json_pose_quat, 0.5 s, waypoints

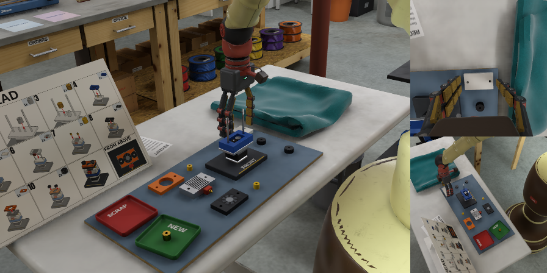R 628 -429 38, 1 0 -100, -10 -99 0, 90. Camera 4 551 631, 53 -70 -47, -81 -58 -6
{"arm": {"position": [0.628, -0.429, 0.038], "rotation": [0.002, -0.999, 0.052, -0.003], "gripper": 0.090}}

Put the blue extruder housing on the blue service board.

{"arm": {"position": [0.610, -0.398, 0.150], "rotation": [0.004, -0.998, 0.057, -0.003]}}
